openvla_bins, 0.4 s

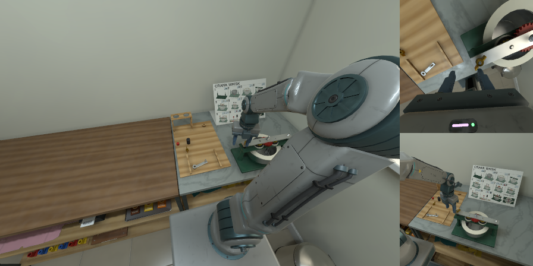R 202 49 661, 0 70 72, 99 9 -9, 53. Base. Head -14 46. Camera 696, 0 -70 -72

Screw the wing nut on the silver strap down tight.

134 103 153 128 131 130 121 128 128 128 128 128
